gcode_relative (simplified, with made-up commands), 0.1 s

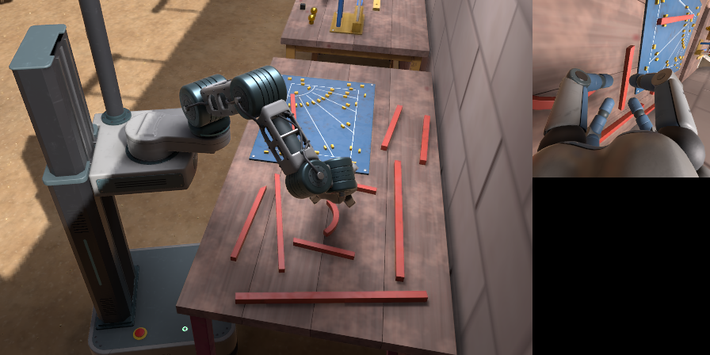R 537 -189 79, 17 67 -72, 82 31 49, 43, tips 0 -31 157, 31 0 157, 0 31 157, -31 0 157. Base. Camera 242 -1156 980, 9 74 -66, 99 -12 0

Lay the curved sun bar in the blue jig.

G91 G1 X0.9 Y-12.9 Z-4.4 A0.0 B0.0 C0.0 S43.5
